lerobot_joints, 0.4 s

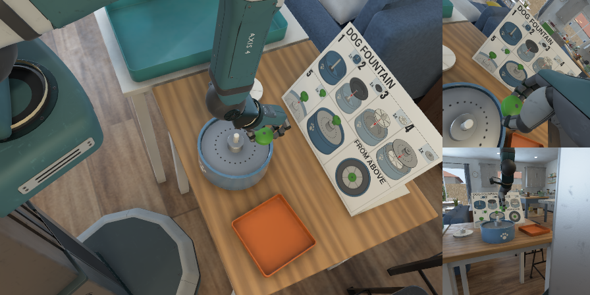R joints 25 64 121 -43 0, 462 -172 173, 0 0 -100, 91 -43 0, 39, tips 15 19 124, 22 73 126, 4 73 125. Torso joints 942. Base. Camera 55 -404 921, 36 32 -88, 71 -70 3
{"j1.pos": 25.2, "j2.pos": 64.4, "j3.pos": 121.3, "j4.pos": -42.7, "j5.pos": 0.0, "grip.pos": 41, "thumb_x.pos": 14.8, "thumb_y.pos": 18.8, "thumb_z.pos": 124.4, "index_x.pos": 21.8, "index_y.pos": 72.9, "index_z.pos": 125.5, "middle_x.pos": 4.2, "middle_y.pos": 73.1, "middle_z.pos": 125.3, "t1.pos": 941.7, "forward.pos": 0.0, "left.pos": 0.0, "turn_left.pos": 0.0}

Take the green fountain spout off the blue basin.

{"j1.pos": 31.6, "j2.pos": 75.8, "j3.pos": 102.4, "j4.pos": -35.1, "j5.pos": 0.0, "grip.pos": 25, "thumb_x.pos": 17.8, "thumb_y.pos": 47.6, "thumb_z.pos": 116.4, "index_x.pos": 20.5, "index_y.pos": 52.9, "index_z.pos": 120.5, "middle_x.pos": 4.6, "middle_y.pos": 61.6, "middle_z.pos": 121.8, "t1.pos": 941.7, "forward.pos": 0.0, "left.pos": 0.0, "turn_left.pos": 0.0}
